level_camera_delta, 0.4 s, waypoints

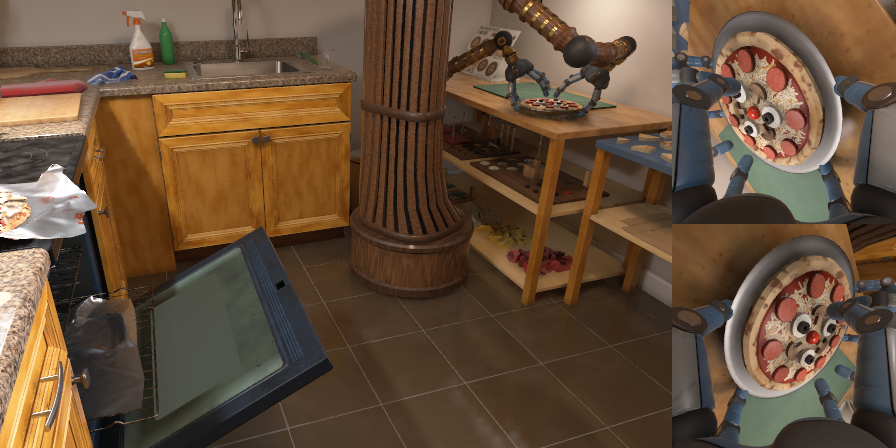R 1018 498 2291, -48 83 29, -14 -40 91, 162, tips 0 -93 179, 89 0 179, 0 89 179, -95 -1 177. L 873 498 2365, 52 83 -22, -82 40 -42, 163, tips 0 92 178, 90 0 179, 0 -90 179, -95 1 177. Base. Camera 1353, 0 43 90, 100 0 0

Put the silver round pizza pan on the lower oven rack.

R496491503501501502474t500512501i486500500m500485501r519501503 L504490500499501498483t500498501i494500500m500506500r506498502 B500500500
